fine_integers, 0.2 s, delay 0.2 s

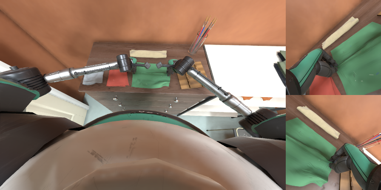R 457 -122 195, -1 1 -100, 100 3 -1, 0, tips 14 34 125, 21 48 125, 4 49 126, -13 47 122, -28 49 110. L 449 103 194, 0 0 -100, -100 -1 0, 0, tips 15 -37 124, 21 -50 125, 4 -49 125, -13 -47 122, -28 -49 109. Base. Head 6 66. Camera 72 6 718, 38 4 -93, 10 -100 0
45685,-12193,19482,-21856,-22436,18,0,1390,3364,12481,2072,4786,12475,423,4878,12632,-1262,4748,12201,-2800,4945,10955,44872,10348,19442,22373,-22052,15,0,1458,-3721,12449,2130,-5000,12544,416,-4940,12485,-1255,-4743,12198,-2785,-4903,10906,0,0,0,1000,11514

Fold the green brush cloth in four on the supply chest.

45826,-12265,21089,-21898,-22477,-87,41,1599,4760,12077,2030,4499,12339,464,4419,12376,-1262,4741,12201,-2792,4941,10955,45154,10417,20979,22365,-22050,-6,0,1565,-4782,12136,2041,-4230,12302,424,-4830,12436,-1253,-4790,12196,-2777,-4899,10906,-2,16,1,997,11514
